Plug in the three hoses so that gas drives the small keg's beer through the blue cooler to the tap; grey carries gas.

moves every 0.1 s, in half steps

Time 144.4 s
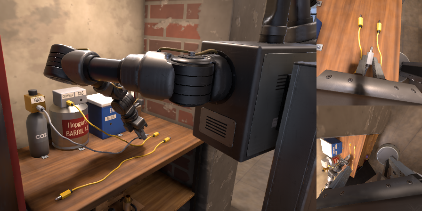C517 R622512506462592507592539489110e600436456 L486613496533586540576502435018e432523421

L437430489503446505500
L434446491503442505500
L433458491501442504500
L433460491501442506500
L434460491501444506500
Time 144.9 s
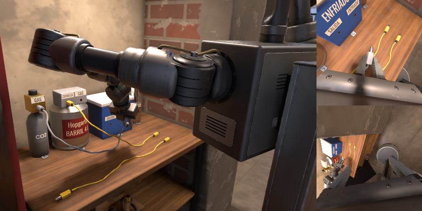C517 R622512506462592507592539489110e600435457 L470601494509586551596505474018e429516414

L434460491501442506500
L433460491499442506500e512450511
L433458491498442508500
L433460491496442507500
L433460491496442507500
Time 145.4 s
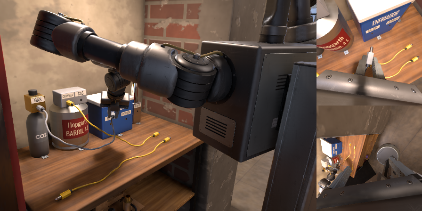C517 R622512506462592507592539489110e600436456 L452590491476585547595511529018e433503417

L433460491497442505500
L433460489497442505500
L437462489495444505500
L445468491495450505500e529464536
L458474494495462505500e527468530
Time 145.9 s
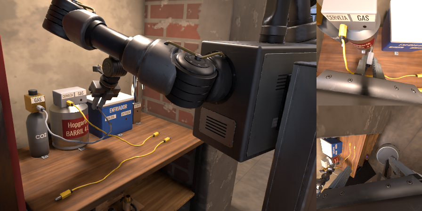C517 R622512506462592507592539489110e600435456 L437581489456585529574516566018e438495423

L473482495497476504500e520476520
L486492497500488502500e511486508
hold
hold
L500498500
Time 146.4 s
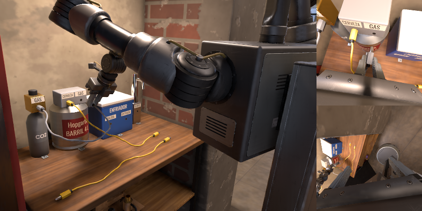C517 R622512506462592507592539489110e600436456 L433579488451584524566517574018e441492426

hold
hold
L493500507498498500500
L483502513498496500500
L473502521
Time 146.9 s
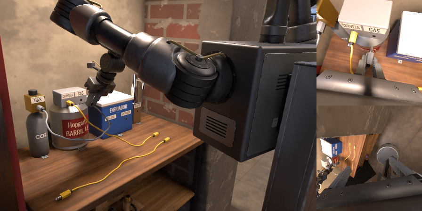C517 R622512506462592507592539489110e600436456 L431579490451585522564518574018e441493427

L471502525
L473500523
L480500518
L485498515502500500500
L487498514
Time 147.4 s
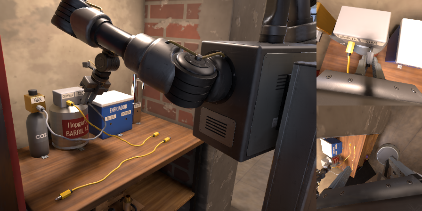C517 R622512506462592507592539489110e600436456 L426579495452585522564517575018e441495428

L483500515
L473500523
L465502530505500505500
L456504536
R487502512 L448504545
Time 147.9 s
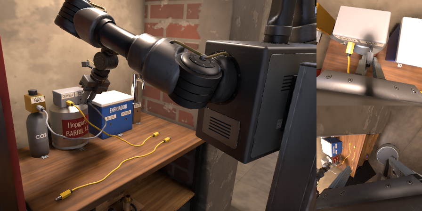C517 R624512504461592508591539490110e600436456 L425579495454587520565518574019e441496429

L443506550510500510500
L451516541
L463516533
L473514523505498503500
L485512513504498503500
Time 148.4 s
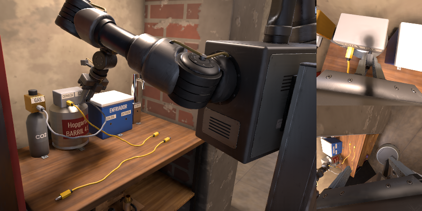C517 R623512504462592508591539489110e600435456 L423577497452585522565518574018e442496430

L493512507
R490502510 L498512502
L498510500
hold
hold
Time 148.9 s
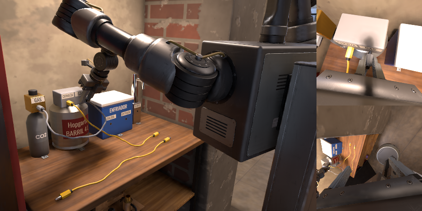C517 R622512506462592507592539489110e600436457 L423578497450583523564518575018e441495429

hold
L500510502499500496508
hold
L498508502498500498508
hold
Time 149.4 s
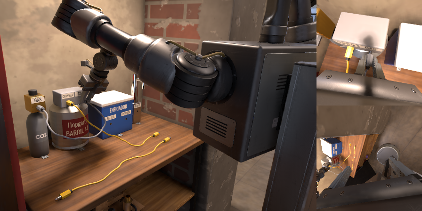C517 R622512506462592507592539489110e600436457 L423578497451584523564517575019e441496429

L495506503
hold
hold
L495504503
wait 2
L495504503500500500490
hold
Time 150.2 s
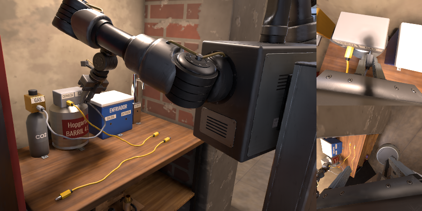C517 R622512506462592507592539489110e600436456 L423578497451584522564517575019e441496429

L493504505
L488506508
L485506511
L483508513502502502500
hold
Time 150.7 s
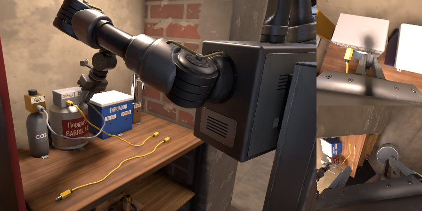C517 R622512505462592507592539489110e600435457 L422579498451584522564518574018e441496430

hold
hold
L483508515
L478508518
L475508522e504502509
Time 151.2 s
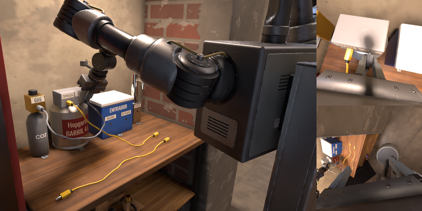C517 R623512505462592508591539489110e600436457 L422578498451584522565518574018e441497430

L471508525
hold
L473510521
L483508513
L493504505502498500500
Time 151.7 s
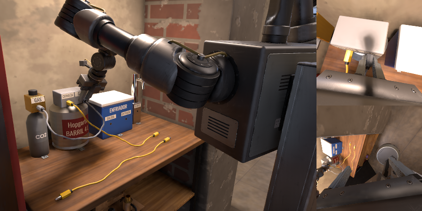C517 R623512505462592508591539489110e600435457 L421579499451584523565518574018e442496430

L500504500
L505502495
hold
L507502495
hold
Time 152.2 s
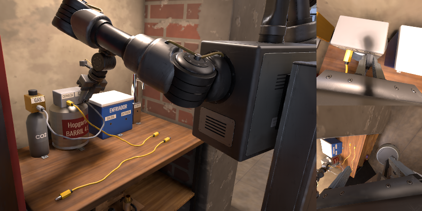C517 R622512506462592507592538489110e600435457 L421579499451584523564517575018e441496430

hold
L507502495498500498510
hold
hold
hold
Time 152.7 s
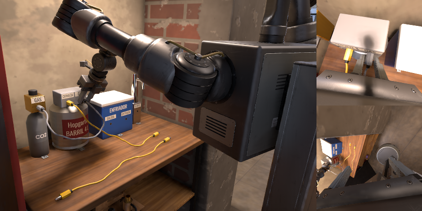C517 R622512506462592507592539489110e600435457 L422579498451584523564517575028e441496429

L500498498498500500514
L507490495
L518476489
L540456482502504500500
L562444478502510500500
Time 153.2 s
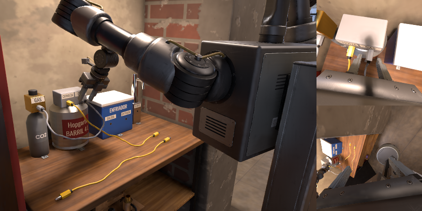C517 R621512506462592507592538489110e600435457 L426574496451584523565517574042e442492428

L585460484504526499500
L600486498506542499500e498480477
L602512510508552500500e491498482
L600526520511556498500e486516487
L600532522511558496500
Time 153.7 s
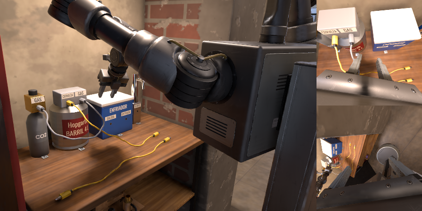C517 R622512506462592507592539489110e600436456 L450571496463582544587514548042e441489423

L600534520511558496500
L600532520511560496500
L600534520509560494500
L602542522510560492500
L602552522510558492500e479574502
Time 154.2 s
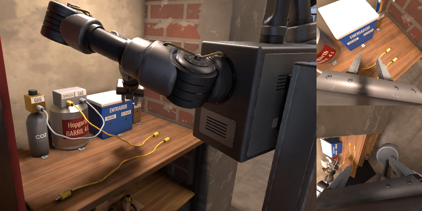C517 R622512506462592507592539489110e600436456 L475580501494579561600508499042e435502421

L596564521508556491500e484580507
L596574521508556491500e489588512
L588584518506552491500
L580590516506548491500
L571588514506542491500
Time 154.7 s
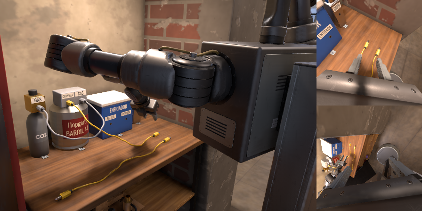C517 R622512506462592507592539489110e600436456 L498599506528575560589502455042e434523426

L563582512504536493500
L547562509503528495500
L531542506503518496500
L516522503500508498500
hold
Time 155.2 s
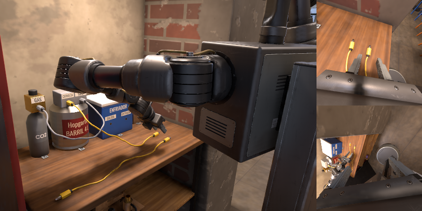C517 R622512506462592507592539489110e600436456 L509613508544572554578499437042e437537431

hold
hold
L505510505500502500496
L510520512
L520538522
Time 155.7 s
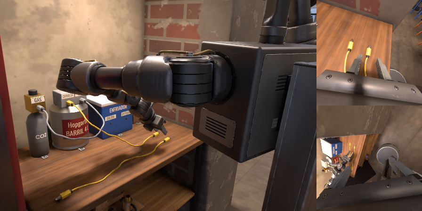C517 R622512506462592507592539489110e600436456 L510616510544572553577499437038e438538432

L524550531502500500500
L528556532e532538535
L523554529
L518542522
L512530513
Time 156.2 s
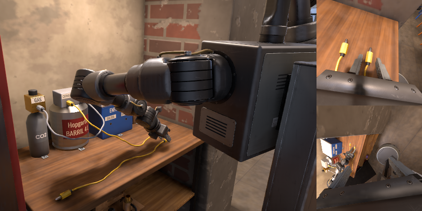C517 R622513506462592507592539489110e600435457 L516629517544572554577500437038e445547440

L505518507
L500512502
L500506500
hold
hold
L500500500500500500462
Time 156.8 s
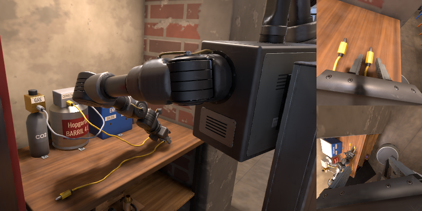C517 R622512506462592507592539489110e600435457 L516631517544572554577500437038e447550441

hold
hold
hold
hold
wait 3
L500486500
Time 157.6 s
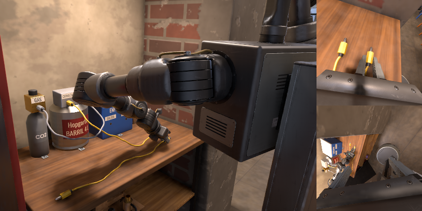C517 R622512506462592507592539489110e600435457 L516631517544572554577500437018e447550441

L500466502500498500500
L496438507500492500500
L491422516498484498500
L481424535497466495500
L472440549496452491500
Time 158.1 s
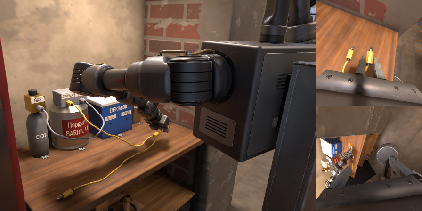C517 R622512506462592507592539489110e600435457 L514616521538572558585498447018e445541441

L468460557496444491500
L466472560496442491500e526484534
L468480559496442489500e529488536
L468482559498442489500
L466486558500444490500
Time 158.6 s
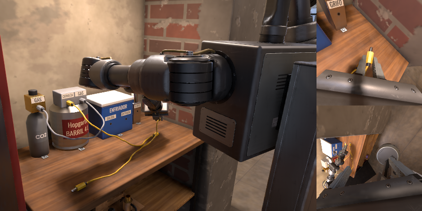C517 R622512506462592507592539489110e600435457 L506609536513571569599488494018e451538449

L466492558500442490500
L466500558502442490500
L468506557502442490500
L468516557504442491500
L466520557504444493500
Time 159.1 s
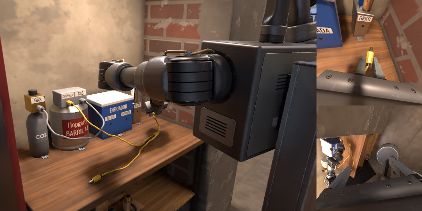C517 R622512506462592507592538489110e600435457 L497609551484570569588479542018e464542459

L469526553505446493500
L472524547505450493500
L479522535505462495500
L485514524502476498500
L494508511502488498500
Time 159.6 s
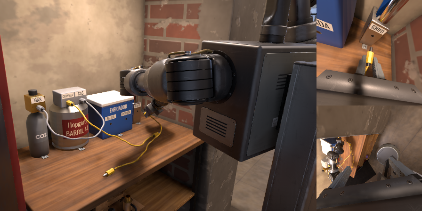C517 R622513506462592507592539489110e600435457 L491614561463569562566473570018e480549467

hold
hold
L491500506500498500500
L481502515
L475500524500498500500
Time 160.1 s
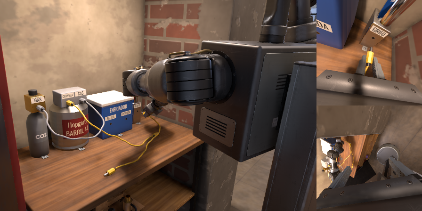C517 R622512506462592507592539489110e600435457 L489614563461569561564472572018e482549468

L471500525
L475498524
L480500516
L485500513
L485500513
